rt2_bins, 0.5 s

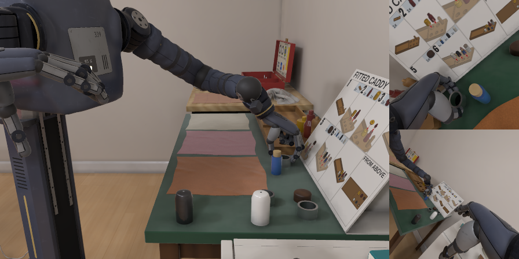R 359 -341 1032, 29 41 -87, 50 71 50, 96, tips 15 -12 123, 21 106 124, 4 106 125, -13 107 122, -28 104 102. L 538 283 775, 0 0 -100, -96 -29 0, 36, tips 15 -20 124, 24 -70 126, 6 -70 125, -9 -40 62, -20 -39 55. Base. Camera 715 -664 1150, -42 86 -29, 90 43 -3

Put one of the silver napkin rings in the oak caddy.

0 128 128 128 128 128 128 0 128 128 128 128 128 128 128 128 128 128 128 128 128 128 128 128 128 138 128 128 128 199 127 127 128 128 129 128 128 129 128 128 128 125 127 127 125 128 128 128
